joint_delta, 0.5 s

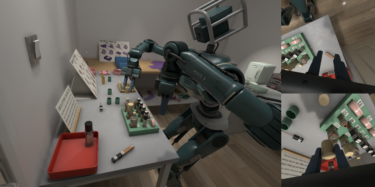R joints 102 29 -97 105 97 -61 6, 453 4 958, 14 39 -91, -94 35 0, 30. L joints 104 81 -76 127 109 -110 29, 310 331 1034, 0 0 -100, 35 94 0, 28. Torso joints 336. Base. Camera 441 777 1305, -8 -90 -43, -99 4 11

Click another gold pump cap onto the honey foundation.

R477432505459496510470491 L501500501499501499500500 B500500500
